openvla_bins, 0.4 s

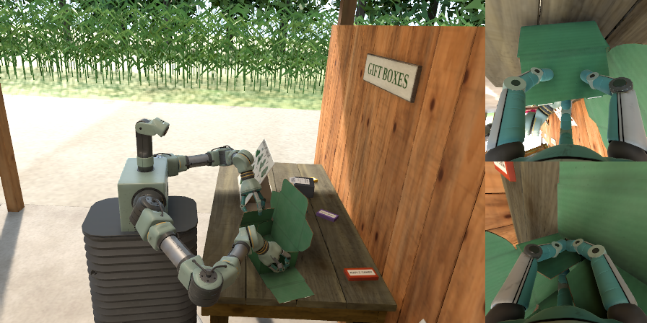R 168 409 1408, 62 57 54, -79 47 40, 0, tips 0 -6 145, 4 3 145, -11 2 146. L 63 221 1541, 26 96 -12, 68 -9 73, 51, tips 0 34 147, 30 -14 147, -28 -17 146. Base. Camera 904, 5 -93 -36

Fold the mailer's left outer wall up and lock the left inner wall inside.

128 128 128 128 128 128 45 128 128 128 128 128 128 128 128 128 128 127 115 137 126 131 91 128 128 128 127 127 128 128 128 128 128 128 128
